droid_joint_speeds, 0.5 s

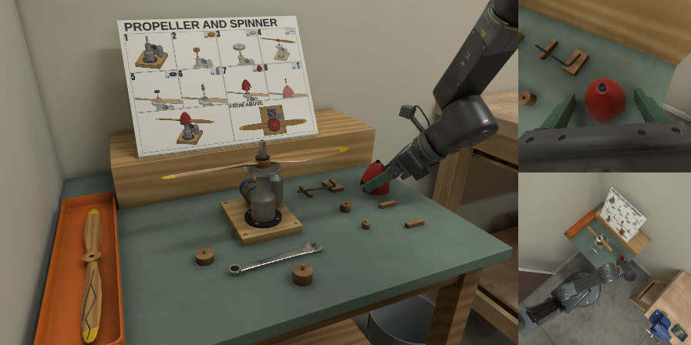R joints 22 59 82 77 36 60, 634 -106 26, 59 39 -71, 55 -83 0, 88. Torso joints 494. Base. Camera 17 411 396, 85 -32 -42, -35 -94 -1

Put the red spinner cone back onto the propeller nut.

[-0.01, 0.03, -0.02, 0.02, 0.00, -0.01, 0.56, 0.000, 0.000, 0.000, 0.000]
